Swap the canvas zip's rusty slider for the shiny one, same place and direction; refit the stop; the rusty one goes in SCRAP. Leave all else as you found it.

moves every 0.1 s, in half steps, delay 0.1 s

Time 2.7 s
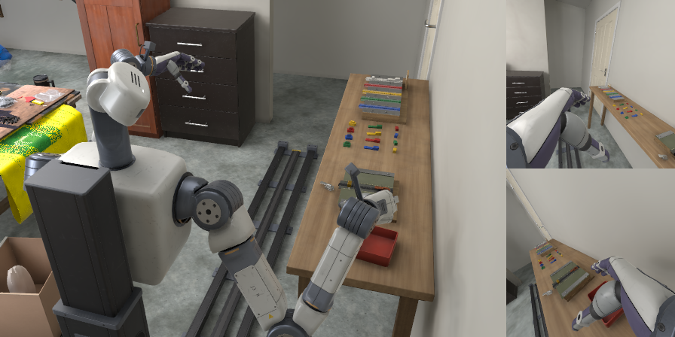C532 R570685501480557580596496527096t515488623i521606624m504606625r487607622l472604602e519730433 L452645613578563501475533409096t515512623i521394624m504394625r487393622l472396602e375699579

hold
R500496500 L500496500
R500484500e500484500 L500484500e500484500
R500470500e498468500 L500470500e500468500
R500454500e500454500 L500454500e500454500
R500444500e506448499 L498446500e502446502
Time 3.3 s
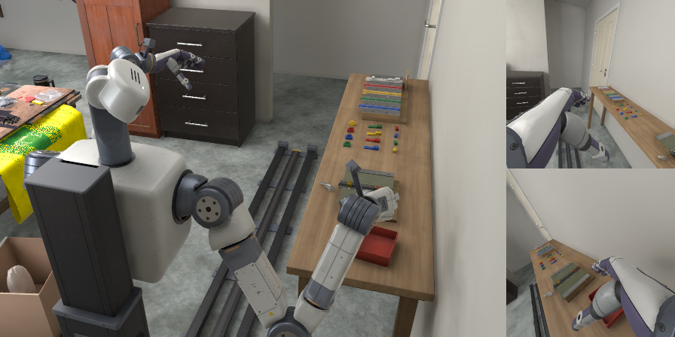C532 R570681501480557580596496527096t515488623i521606624m504606625r487607622l472604602e519725433 L453641614578563501475533409096t515512623i521394624m504394625r487393622l472396602e376694579

R500440500e510446500 L500442500e503442505
R500450500e504452499 L500448500e502450502
R500458500e500458500 L500456500e500456500
R500460500e498458500 L500458500e500458500
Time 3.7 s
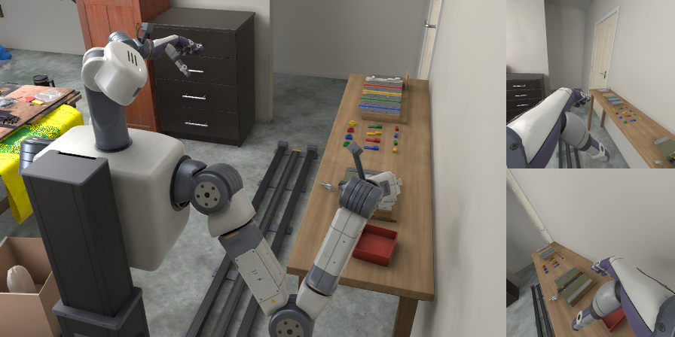C532 R570670501480557580596496527096t515488623i521606624m504606625r487607622l472604602e521715433 L452630614578563501475533409096t515512623i521394624m504394625r487393622l472396602e376683579

R500456500e500458500 L500458500e500458500
R500458500e500456500 L500458500e500458500
R500458500e498458500 L500458500e500458500
R500460500e496458501 L500460500e498460498
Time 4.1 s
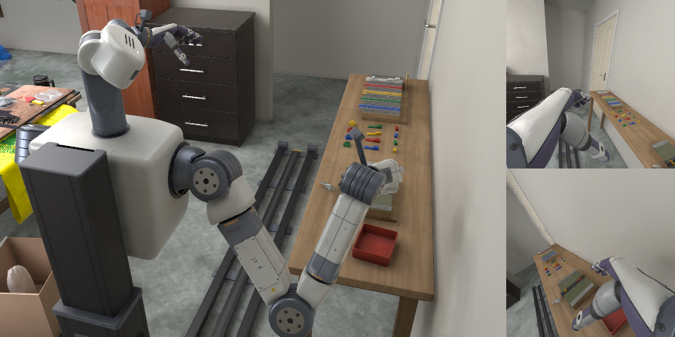C532 R570662501480557580596496527096t515488623i521606624m504606625r487607622l472604602e521706433 L452622614578563501475533409096t515512623i521394624m504394625r487393622l472396602e376675579

R500466500e489462502 L500468500e497466495
R500482500e487476501 L500482500e497480495
R500494500
hold
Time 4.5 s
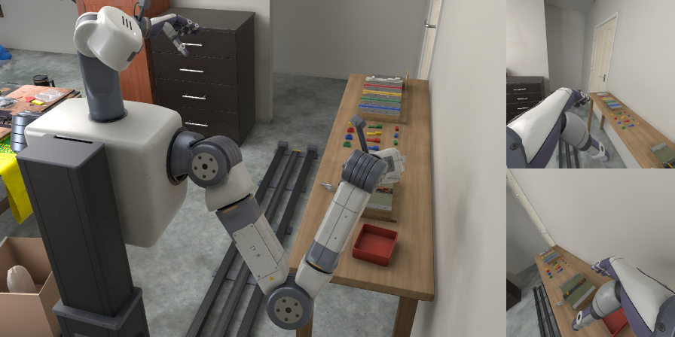C532 R569656501480557580596496527096t515488623i521606624m504606625r487607622l472604602e519701433 L452616613578563501475533409096t515512623i521394624m504394625r487393622l472396602e375670579

hold
hold
hold
hold
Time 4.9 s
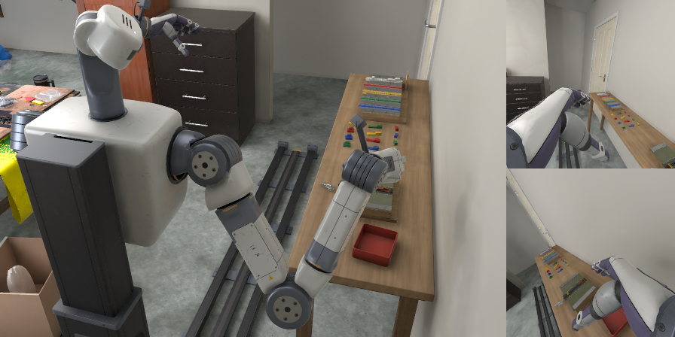C532 R570656501480557580596496527096t515488623i521606624m504606625r487607622l472604602e519701433 L452616614578563501475533409096t515512623i521394624m504394625r487393622l472396602e376670579

B502500495
B505500487
B508500478
B512500470
B516501461
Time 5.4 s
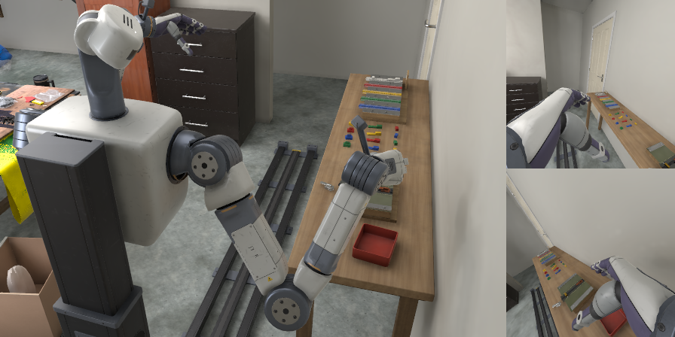C532 R571656497483557581597496523096t515488623i521606624m504606625r487607622l472604602e518701430 L459616614578563498471533410096t515512623i521394624m504394625r487393622l472396602e383670584

B519502453
B522502446
B525503439
B528505433
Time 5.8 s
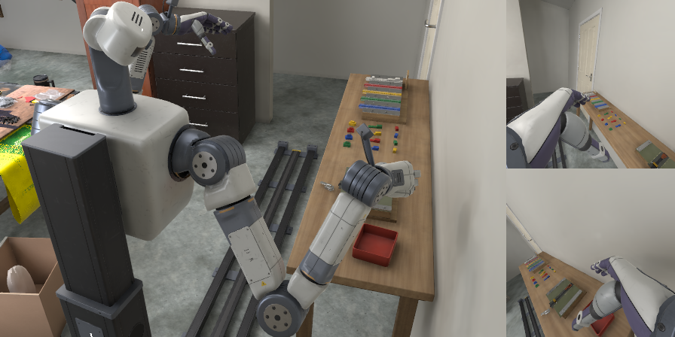C532 R576656484495557582600496509096t515488623i521606624m504606625r487607622l472604602e513701425 L481616615577563487459533415096t515512623i521394624m504394625r487393622l472396602e402670597

B530507428
B533509423
B535512419
B535514416
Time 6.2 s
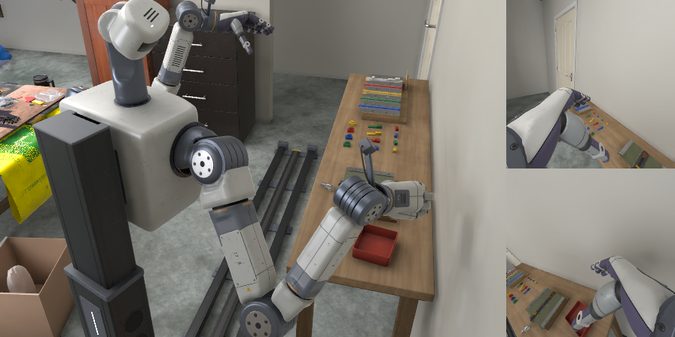C532 R577656464512557582599496488096t515488623i521606624m504606625r487607622l472604602e503701420 L512616613572563471442533426096t515512623i521394624m504394625r487393622l472396602e432670612

B535516413
B535519413
B534522412
B532523414
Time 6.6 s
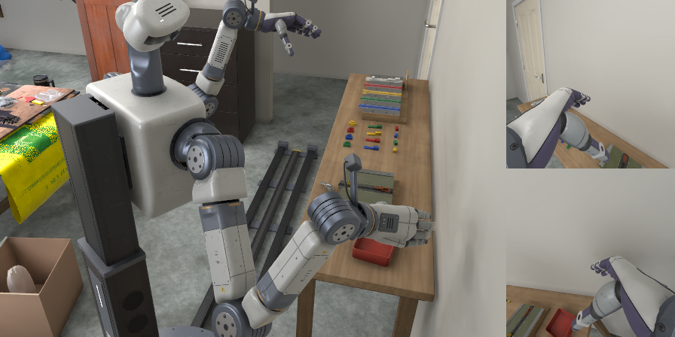C532 R571656443532557576593496464096t515488623i521606624m504606625r487607622l472604602e487701419 L544616603563563454425533443096t515512623i521394624m504394625r487393622l472396602e466670623

B530524415
B527525418
B523526422
B521525426
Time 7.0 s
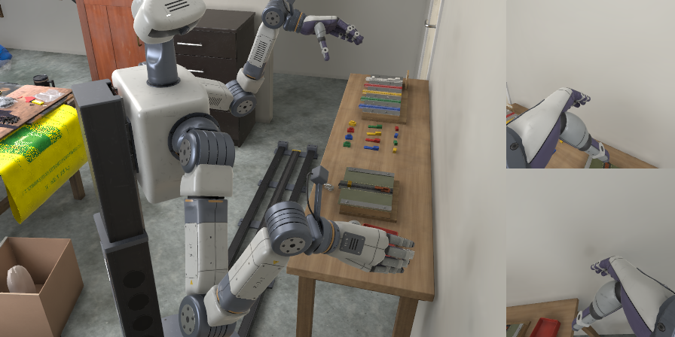C532 R556656427549557566582496442096t515488623i521606624m504606625r487607622l472604602e468701424 L569616589550563440413533462096t515512623i521394624m504394625r487393622l472396602e496670626

B518523432
B515522436
B512520443
B510518449
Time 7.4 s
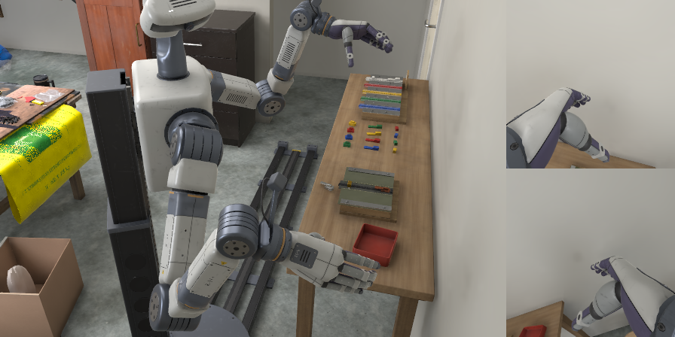C532 R538656417561557555569496428096t515488623i521606624m504606625r487607622l472604602e452701430 L583616573537563432408533480096t515512623i521394624m504394625r487393622l472396602e518670624

B507515458
B505512466
B504509475
B502506483
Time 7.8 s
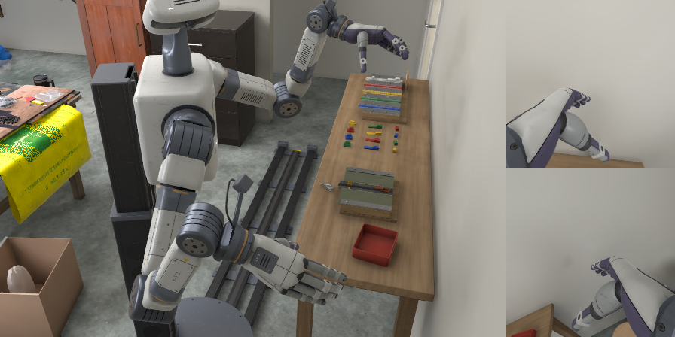C532 R526656413567557548560496420096t515488623i521606624m504606625r487607622l472604602e443701435 L588616563529563428406533490096t515512623i521394624m504394625r487393622l472396602e528670621

hold
hold
hold
hold
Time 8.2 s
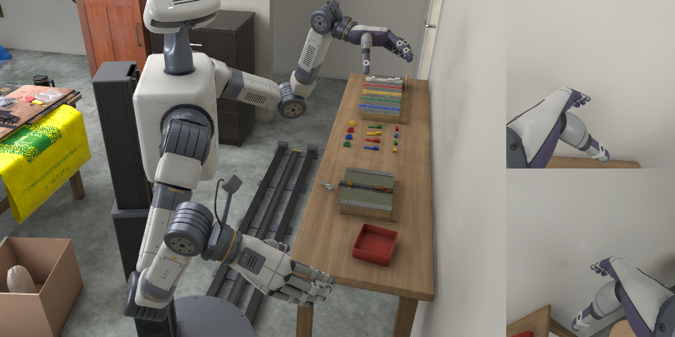C532 R523656412568557547559496419096t515488623i521606624m504606625r487607622l472604602e442701436 L588616561528563427406533492096t515512623i521394624m504394625r487393622l472396602e529670621

hold
hold
hold
hold
hold
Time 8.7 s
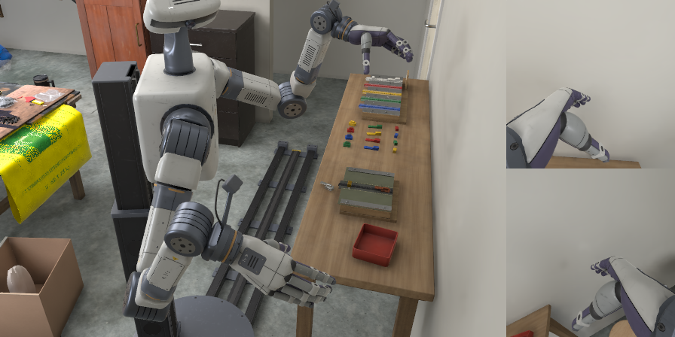C532 R523656412568557547559496419096t515488623i521606624m504606625r487607622l472604602e442701436 L588616561528563428406533492096t515512623i521394624m504394625r487393622l472396602e529670621

hold
Li499500500m500513500r500505501
Li496500500m500539491r500528499l501515506
Li495500500m501556468r501560478l505546502
Li496500500m502545454r502557452l507562477
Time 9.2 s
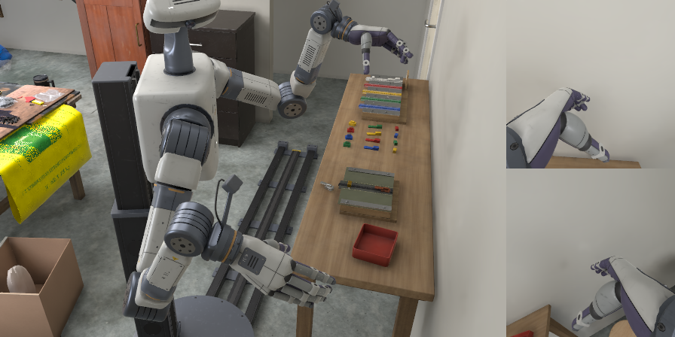C532 R523656412568557547559496419096t515488623i521606624m504606625r487607622l472604602e442701436 L588616561528563428406533492082t515512623i517394624m504436613r485429618l473417609e529670621

Lm502521461r505531448l505545454
Ll504516459
Ll501501482
Ll500499494
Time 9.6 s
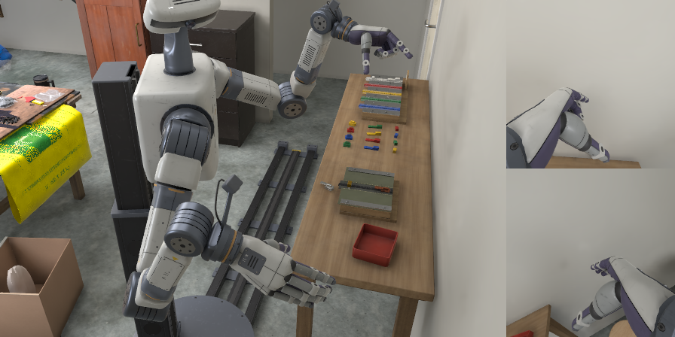C532 R523656412568557547559496419096t515488623i521606624m504606625r487607622l472604602e442701436 L588616561528563428406533492072t515512623i516395624m506457575r490459567l479461563e529670621

Ll500499497
Ri498500500m500487500r500495501 Ll501500498
Ri496500500m500461491r500472499l501485506 Ll501500499
Ri495500500m501444468r501440477l505454502
Rm502455454r502443452l507438477
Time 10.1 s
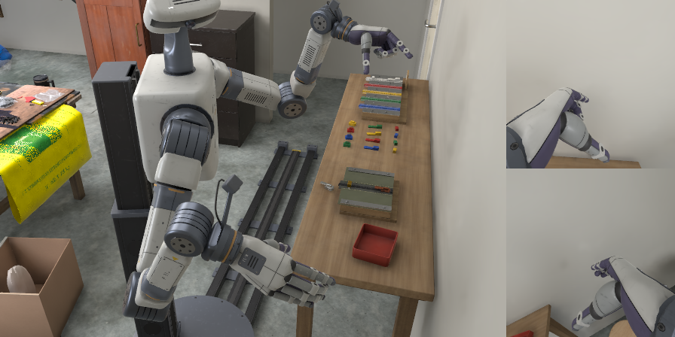C532 R523656412568557547559496419082t515488623i517606624m504564613r485571618l473583609e442701436 L588616561528563428406533492072t515512623i516395624m506457575r490460566l479461560e529670621

Ri498500500m502479461r505469448l506455454
Rr502494470l504484459
Rr500500493
Rr500500498l501500496
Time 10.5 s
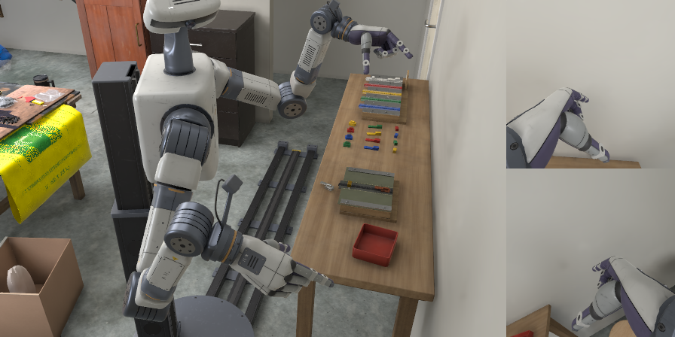C532 R523656412568557547559496419072t515488623i515605624m506544575r490540568l478539563e442701436 L588616561528563428406533492072t515512623i516395624m506457575r490460566l479461560e529670621

R507504507498496500500t500509501i500491501r500500498l501500497 L500506500502502498500t500491501i499514501
R525514526495490503500t500512501i500489501 L497520504505510497500t500488501i499517499
R546526546491482504500t500514501i500486501 L497538505509518494500t500487500i500514495
R562536566486474507500t500512500i500487500 L496554509514526493500t500490497i501514483
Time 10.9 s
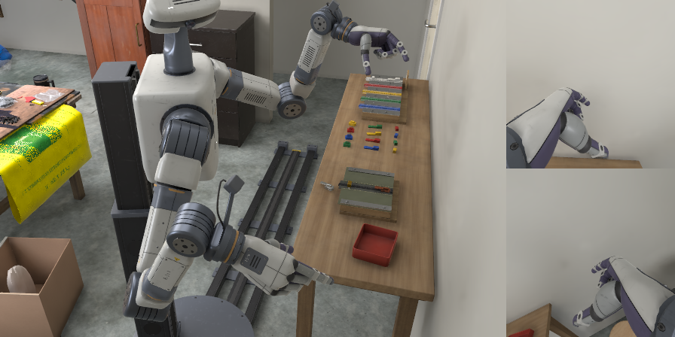C532 R528659417564559549564495423054t515500624i515593625m506543575r490540566l479539559e443701436 L588620561525565428406535499051t515500624i515412623m506457575r490460566l479461560e527672622

R570540576482470507500t500513500i500487500 L494562509516532491500t500489490i501511485
R573540582478468506500t500513500i500488500 L492566511516534491500t500488484i501510490
R572540586477466503500t500512500i500488500 L492568509518534490500t501490486i501503497
R567538589475466503500t500510500i500488500 L492570509518534490500t501489492i501505500
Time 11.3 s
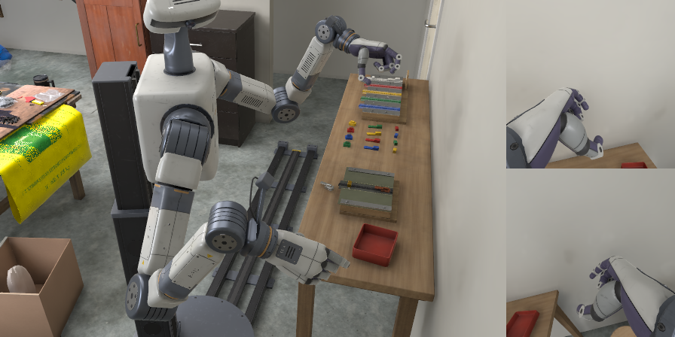C532 R540666431552568552577489438033t515514624i515579625m506543575r490540566l479539559e446701434 L586631563515571431410539521031t516487612i516425608m506457575r490460566l479461560e522679627

R565534593473466501500t500509500i500488500 L492568509518534490500t500495499i501506498m500500499r500500499l500500499
R562532596471466500500t500509500i500495500 L492568509518534490500t500500499i500502500m499500500r499500500l500500499
R559530598470466498500t500504500i500496500 L492568509518534490500t500495498i500505498m500500499r500500499
R555530599468466497500t501508498i501490498m500500499r500500499 L492570509518536490500t501484494i502514495m500500497r500500497l500500498
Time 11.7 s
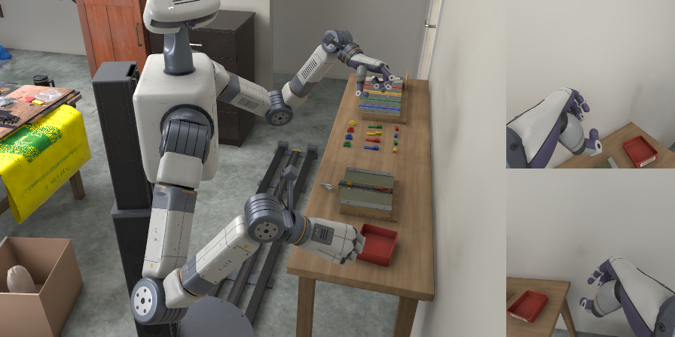C532 R553674452537579549591479464015t515526625i515567625m507543574r490540566l479539559e452698429 L584647565504580440423541549021t516480607i517430607m506457574r490460566l479461559e518682631

R552528603466464495500t500502500i500498500m499500500 L490568508518536490500t500499499i500501500m501500500r500500501l500500501
R548528606465462493500t500511497i501490497m500500499 L490568508517534489500t500503501i499494502m500500501l500500501
R545528607463462490500t499499501i499504501m500500501 L490568508517534489500i498491503m500500502r500500502
R543526609459462490500e586482489 L492570509518534490500
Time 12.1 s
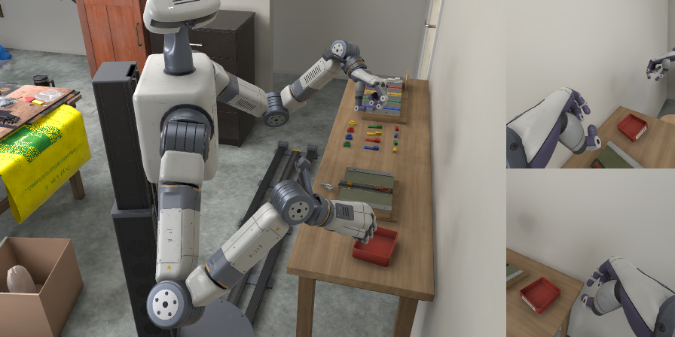C532 R561680470530587538595471491003t515533623i516559624m506543574r490540566l479539559e465693424 L582660567497586448438539568017t516476606i517431607m506457574r490460566l479461559e515685632

R541526610458462487500t500496501e595490503 L492566509518534490500
R536528612456460487500e598498518 L490570508518534490500
R530528610456460485500m500500499 L490568508518534490500
R526526610455458481500 L491568506518534490500
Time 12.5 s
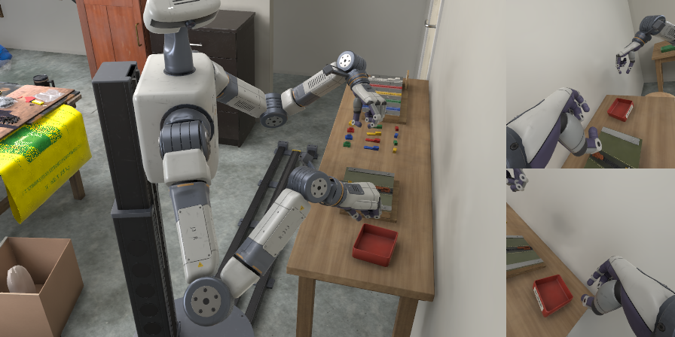C532 R569686491530594519590466526010t515529624i515565625m506543575r490540566l479539559e484692427 L580674569493592461460533585019t516477606i517429607m506457574r490460566l479461559e514685633

R524528603455460481500 L491568506518534490500
R520530600453460478500 L489570506518534490500
R515530595453462478500 L488570508518534490500
R511532594454462476500 L488570508518534490500
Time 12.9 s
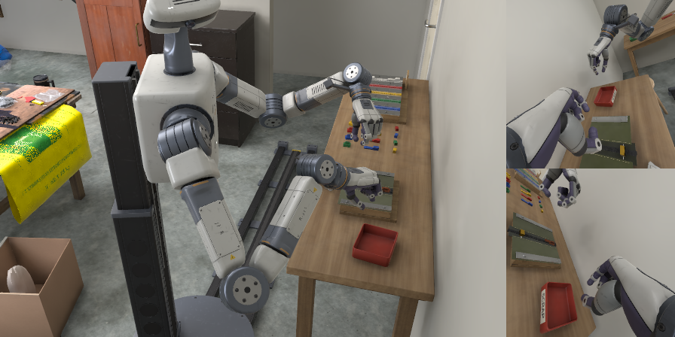C532 R574692511540591499574468560010t515529624i515565625m506544574r490540566l479539559e499694437 L578688571492597475483524596019t516477606i517429607m506457574r490460566l479461559e514685632

R509532588456462477500 L488568508518534490500
R507532583456462477500 L489568506518534490500
R507532577456462477500 L490566508518532490500
R505534573458464475500 L491560506516530491500
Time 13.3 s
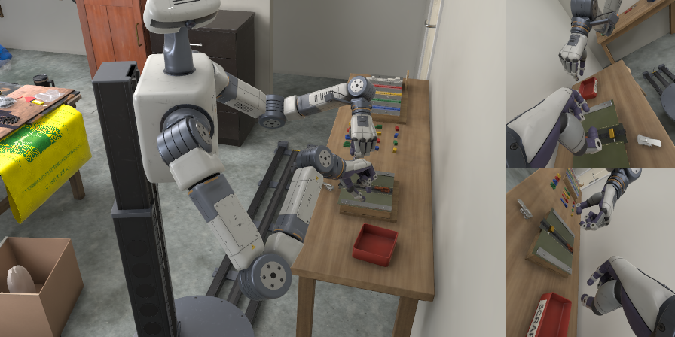C532 R576698528557581484550481584010t515529624i515565625m506544574r490540566l479539559e509695446 L576702573495599489508511599019t516477606i517429607m506457574r490460566l479461559e515686631

R503532564462466476500 L491552506514526493500
R502526551469472481500 L493542503511520494500
R501516533478482487500 L495530503507514495500
R501508516489490494500 L498516502505508497500
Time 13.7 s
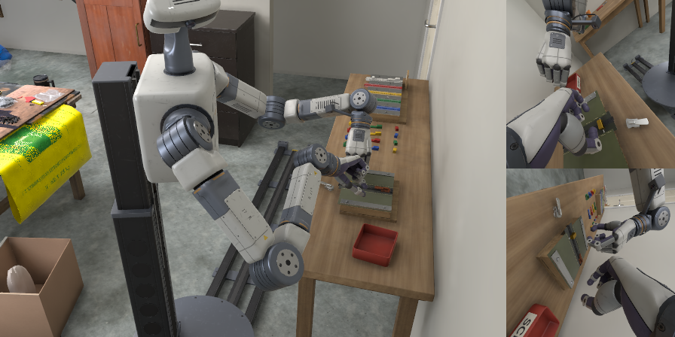C532 R577703540572566479529498596010t515529624i515565625m506544574r490540566l479539559e513694452 L574712574499600499524501597019t516477606i517429607m506457574r490460566l479461559e515686631

hold
hold
hold
hold
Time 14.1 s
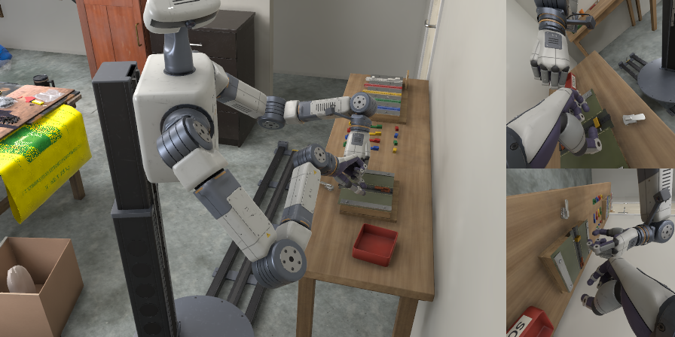C532 R577703541574564479527500596010t515529624i515565625m506544574r490540566l479539559e514694452 L574713574500600500527500596019t516477606i517429607m506457574r490460566l479461559e515686631

L503514495
L506532491500502500500
L508546489
L507548493
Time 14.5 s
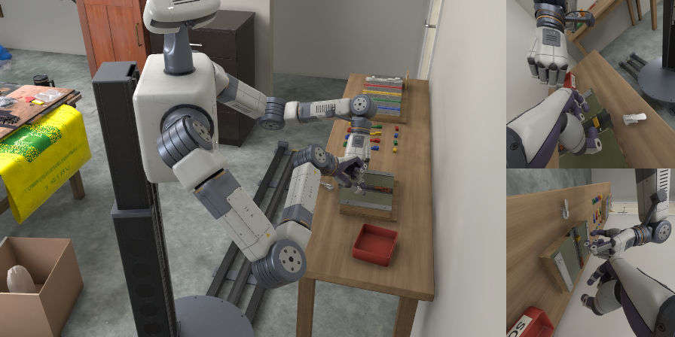C532 R577703541574564480527500596010t515529624i515565625m506544574r490540566l479539559e514694452 L575717573500600500528500596019t516477606i517429607m506457574r490460566l479461559e515687629

L503542496
L500530498
L500516500
hold
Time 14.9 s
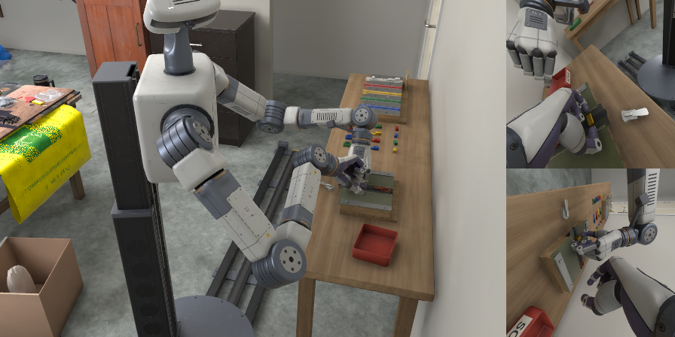C532 R577703541574564480527500596010t515529624i515565625m506544574r490540566l479539559e514694452 L576724572500600500528500596019t516477606i517429607m506457574r490460566l479461559e514689628

Li500499501
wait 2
L500500500t501495500i500504501
L500498500
hold
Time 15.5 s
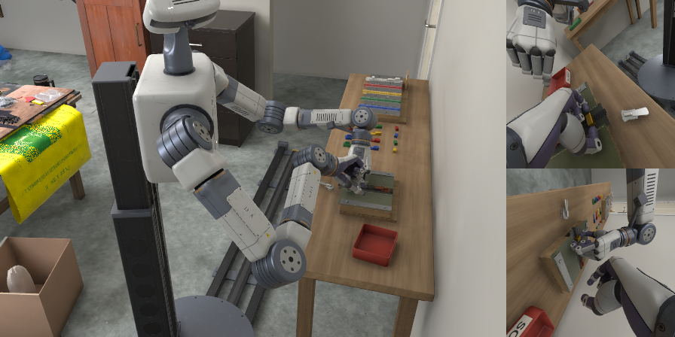C532 R577703541574564480527500596010t515529624i515565625m506544574r490540566l479539559e514694452 L576724572500600500528500596016t517475606i517431607m506457574r490460566l479461559e514689628

Li500505500
Lt500499500
Lt500503500i501505500
Li501505500
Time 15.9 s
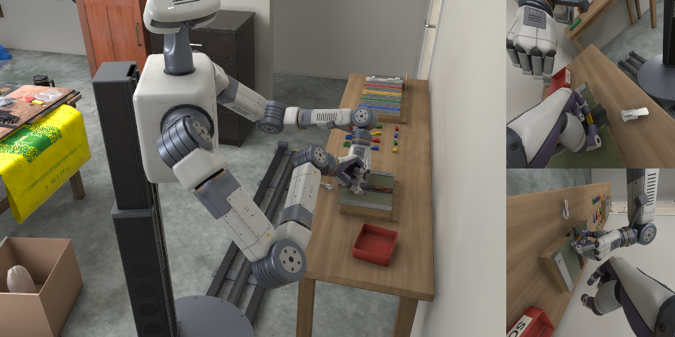C532 R577703541574564479527500596010t515529624i515565625m506544574r490540566l479539559e514694452 L576724573500600500528500596011t517472606i518436608m506457574r490460566l479461559e514689628

Lt500501500i500501500
Lt501488496i502509495m500500499r500500498l500500499
Lt502478491i504518489m500500497r500500497l501500497
Lt503473486i505523483r500500497
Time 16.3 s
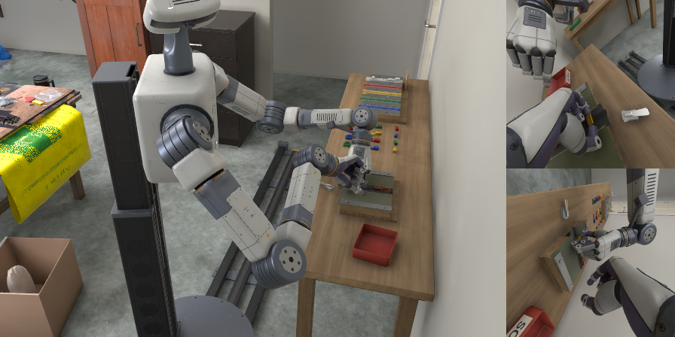C532 R577703541574564480527500596010t515529624i515565625m506544574r490540566l479539559e514694452 L576724572500600500528500596009t518472606i518438608m506457574r490460565l478461559e514689628

Lm500500497r500500497l501499497
L502500500t504472484i506526481m500500497r500500497
L500498500m500500497r500500497l500500498
L500496500i506527480m500500497r500500497l500500498
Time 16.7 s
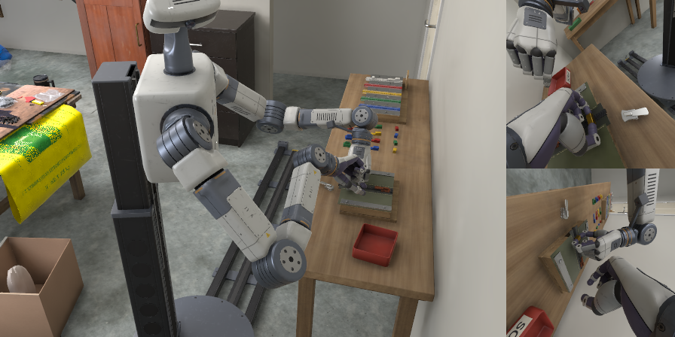C532 R577703541574564480527500596010t515529624i515565625m506544574r490540566l479539559e514694452 L576724573500600500528500596008t518470607i518437609m507457569r490460561l479460555e514689628

L500492498
L500488498i506527479m500500497r500499497l500499498
L500484498
L500480498t503474482m500500497l500499498
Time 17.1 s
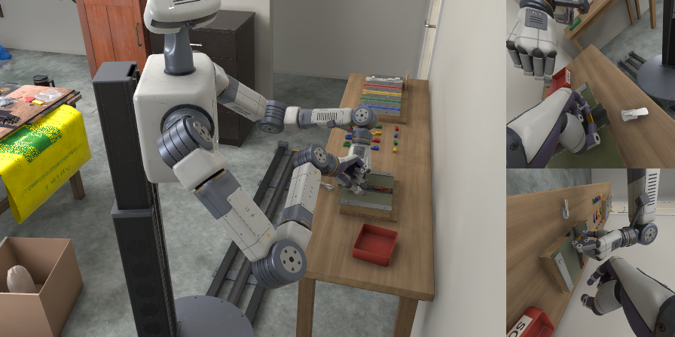C532 R577704541574564479527500596010t515529624i515565625m506544574r490540566l479539559e514694452 L576723573500600500528500596008t518469607i518437609m507457566r490459558l479460553e514688628

L500486500m500499498r499499499
L500488502
L500486502
L500482500m500499499r500499499l500499499
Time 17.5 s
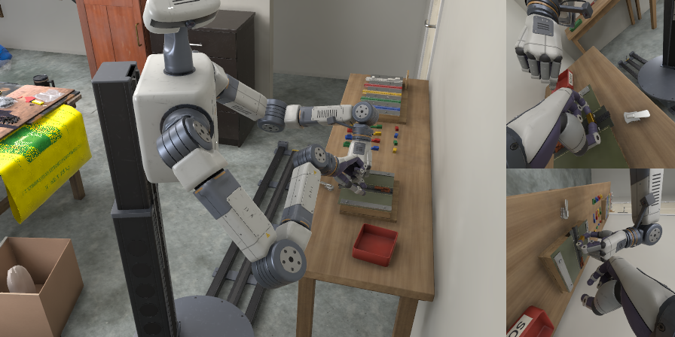C532 R577703541574564480527500596010t515529624i515565625m506544574r490540566l479539559e514694452 L576720573500600500528500596008t518469607i518437609m507456563r490458557l478459551e515687628

L500480500
L500486500
hold
hold
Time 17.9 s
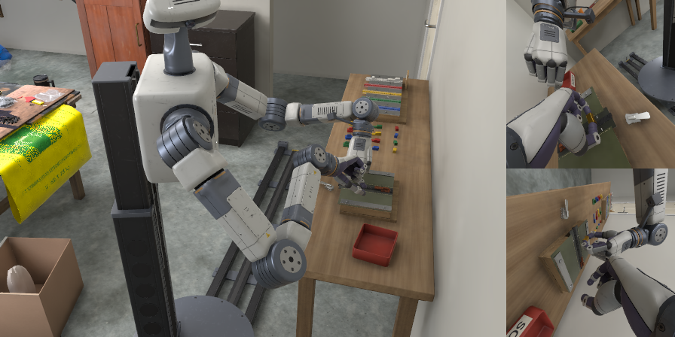C532 R577703541574564480527500596010t515529624i515565625m506544574r490540566l479539559e514694452 L576716573500600500528500596008t518469607i518437609m507455563r490458556l478458551e515687628

hold
R512506521 L504502519496500491500t502476484i506526481r500499500
R528514543500502500500 L508502538494500480500t501477485i505525482
R541520568 L512502560492500472500t501478486i505524483
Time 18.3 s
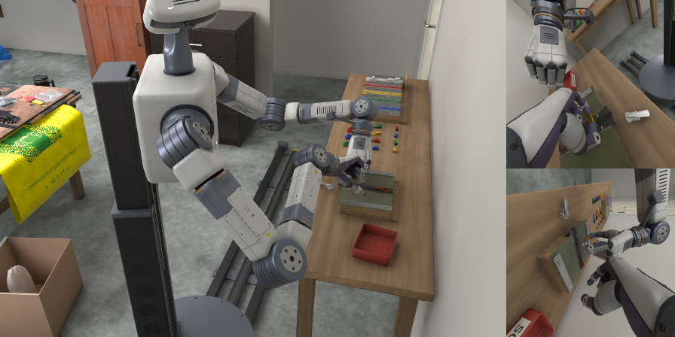C532 R580705544574564479527500596010t515529624i515565625m506544574r490540566l479539559e515695456 L577717576506600498528500596008t518469607i518437609m507455563r490457556l478458550e513687631

R549524581 L514502570490500467500t501479487
R554528587 L515502575489500465500i504523484
R553532580500502500500 L516502573489500465500
R546542565 L516502573489500465500
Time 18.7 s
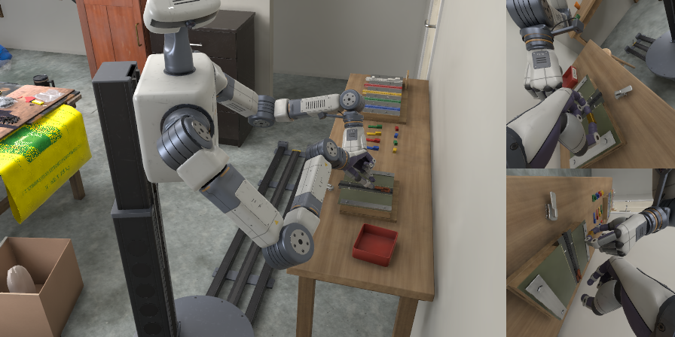C532 R590710561573564478528501596010t515529624i515565625m506544574r490540566l479539559e521695473 L580717590529595491528500596008t518469607i519437609m507455563r490457556l478458550e503689642

R537552548 L516504573489500465500
R523550527 L515504575489500463500t501480488
R510540510 L514504570491500463500
R504524501 L514504570491500465500
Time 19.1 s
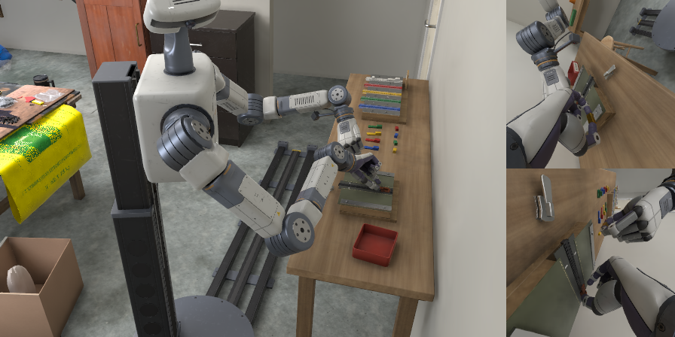C532 R595719568573564478529501596010t515529624i515565625m506544574r490540566l479539559e520697481 L584717604551584485528500596008t518469607i519437609m507455563r490457556l478458550e493691649

L515504566490500467500
L515506556491500474500
Rt500499501 L512506541494500480500
L508504522496500489500
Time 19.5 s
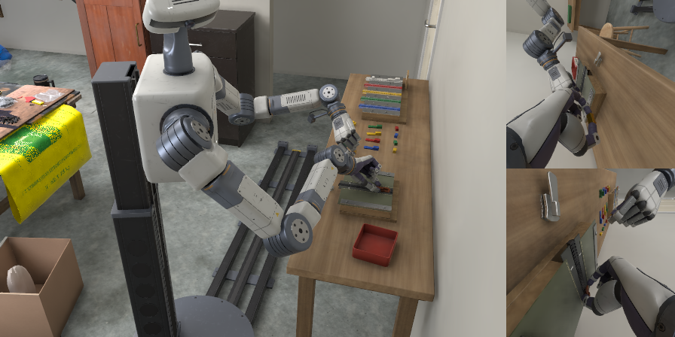C532 R595720568574564478528500596010t515529624i515564625m506544574r490540566l479539559e520697481 L587717615566572480528501596008t518469607i519437609m507455563r490457556l478458550e486693652

hold
L500500500500500498500
Ri500502500
Rt501499500
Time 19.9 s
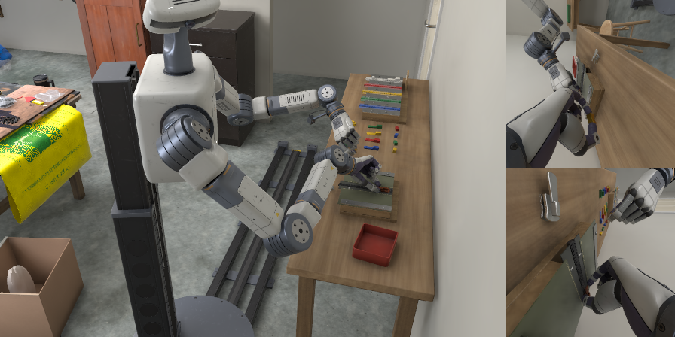C532 R595720568574564478528500596010t514529625i515564625m506544574r490540566l479539559e520697481 L588717616568570480528500596008t518469607i519437609m507455563r490457556l478458550e485693652

Rt501506500i500496500
R500502500
Rt501506499
R502502498t501506500i501494500
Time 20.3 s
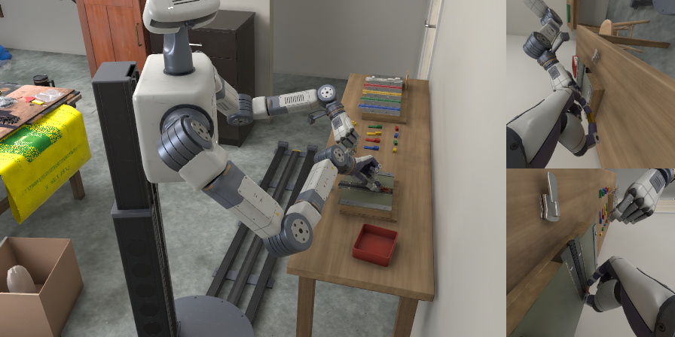C532 R595720568573564478528500596003t515534624i515561625m506543574r490540566l479539559e520697481 L588717616568570480528500596008t518469607i519437609m507455563r490457556l478458550e485693652

Rt500501500i500495500
R500500498i501494500
Rt500504499i500496499
Rt501510497i501493497m500500498r500500499l500500499
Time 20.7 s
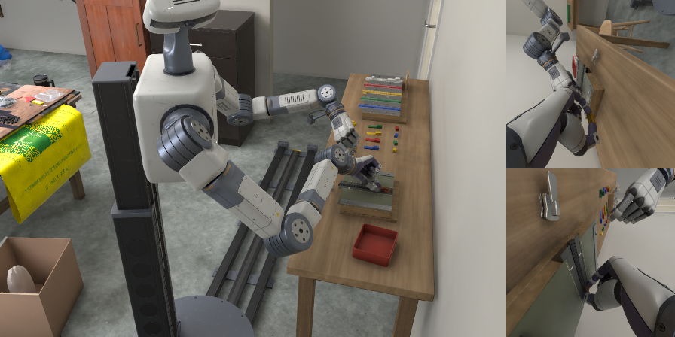C532 R595720568573564478528500596002t515534625i516558626m506543574r490540566l479539559e520697481 L588717616568570480528500596008t518469607i519437609m507455563r490457556l478458550e485693652

Rt501512496i501492496m500500497r500500497l500500497
Rm500500497l501500497
R491500504t500507498i501493498m500500497r500500497
R474500509t501504499i501494499m500500497r500500497l500501498
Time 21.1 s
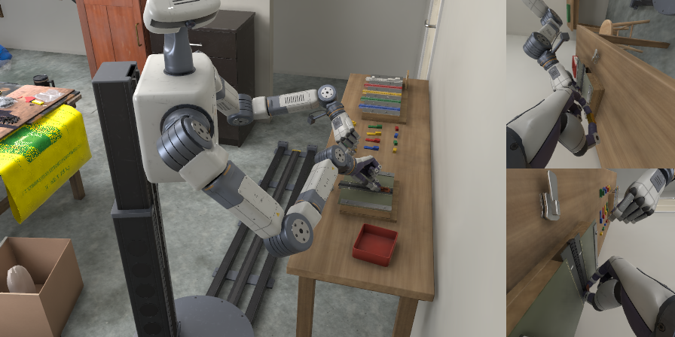C532 R594720568573564478529500596000t515536624i516559626m506544570r491540562l479539556e520697481 L588717616568570480528500596008t518469607i519437609m507455563r490457556l478458550e485693652

R448498516m500500497
R426498522502500502500t501505499r499501499
R413498527501498504500
R406498530501500506500e473522513
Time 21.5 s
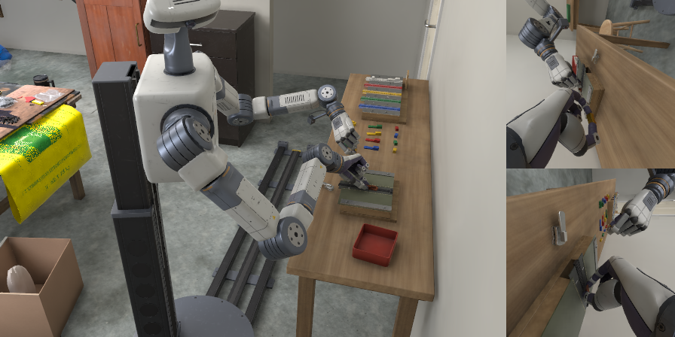C532 R582720571573566479528500596001t515535625i516559626m507544568r490540561l479540555e515701482 L588717616568570480528500596008t518469607i519437609m507455563r490457556l478458550e485693652

R404498529503500507500
R404498529503500507500
R405498527502500509500
R405496527502500509500
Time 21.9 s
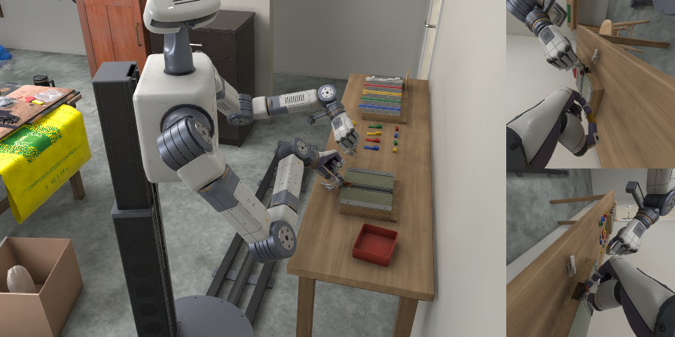C532 R562720577569569480528500596001t515535625i516559626m507544568r490540561l479540555e509706485 L588717616568570480528500596008t518469607i519437609m507455563r490457556l478458550e485693652

R420482510502500511500
R451456480501500513500
R487446446503502513500
R514456423502506509500t501507498i501494498
